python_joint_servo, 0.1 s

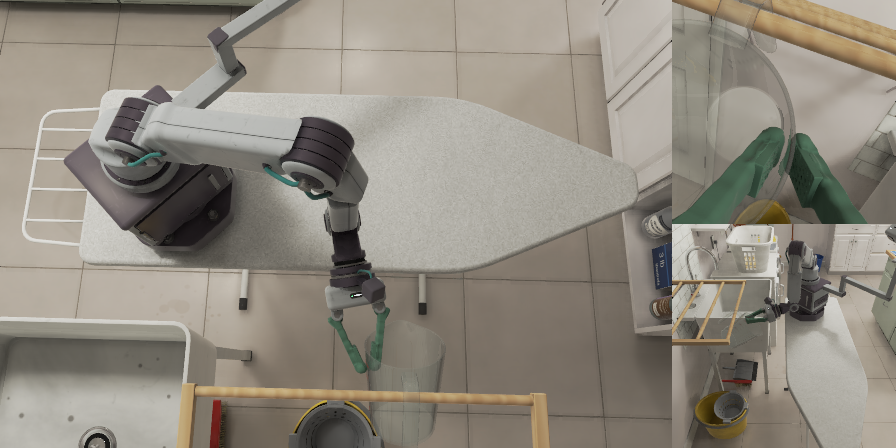R joints -27 57 122 -120 76 -1, 482 38 1084, 81 -54 -23, -55 -84 1, 3. Camera 456 3 1932, -18 17 -97, 69 73 0
arm.servo_j([-0.468, 0.988, 2.137, -2.086, 1.335, -0.025])
arm.gripper.move(0.003)

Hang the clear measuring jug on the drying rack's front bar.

arm.servo_j([-0.468, 1.000, 2.133, -2.088, 1.345, -0.018])
arm.gripper.move(0.000)
